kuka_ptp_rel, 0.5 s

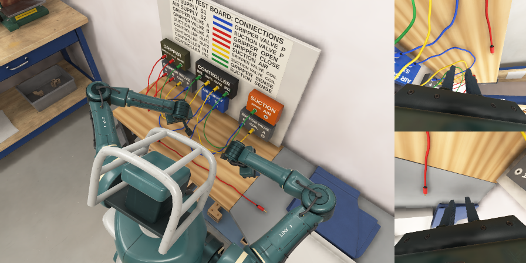R joints 101 15 -105 106 -108 95 -32, 465 -65 138, 42 -31 -85, 80 57 18, 24. L joints 117 60 -124 119 70 -88 116, 444 352 141, 26 42 -87, -84 54 0, 24. Torso joints 406. Base. Camera -76 -231 1105, 44 39 -81, 65 -76 -1

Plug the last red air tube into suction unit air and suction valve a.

R: PTP_REL {A1 -2.29, A2 1.83, A3 -5.33, A4 2.55, A5 8.43, A6 3.13, A7 16.19}
L: PTP_REL {A1 -6.72, A2 6.62, A3 -1.26, A4 3.99, A5 -3.63, A6 -5.15, A7 18.52}
SET_torso({t1 -1.5})
